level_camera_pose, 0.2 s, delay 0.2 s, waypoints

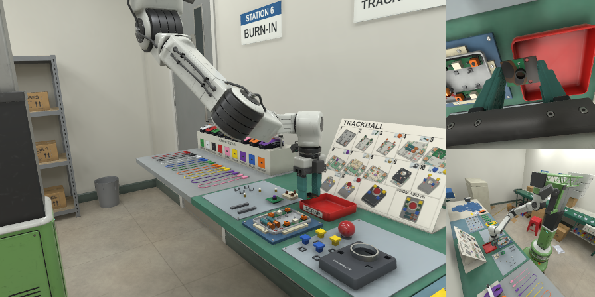R 258 376 974, 0 100 0, 87 0 50, 49. Base. Camera 440, -1 22 98, 100 5 0
R564594493500600500587500550049 B500500500

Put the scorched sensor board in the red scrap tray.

R572596500500600500587500549045
